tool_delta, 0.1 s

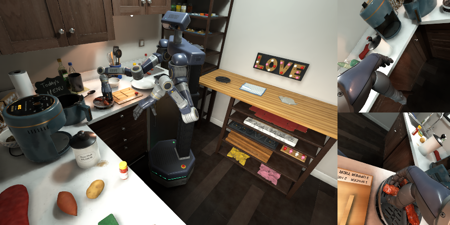R -457 760 1282, 0 100 -1, 41 -1 -91, 27, tips 15 23 125, 24 65 125, 6 66 125, -10 43 57, -22 42 52. L -110 608 859, 0 100 0, 97 0 25, 96, tips 15 12 123, 21 -106 124, 4 -106 125, -13 -107 122, -28 -104 102. Base. Camera 818, 3 56 83, 100 -5 0

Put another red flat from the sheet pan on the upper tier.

R500500500500500500502t500498500i500501500m500502500r501499499l501500500 L500500500500500500500 B500500500
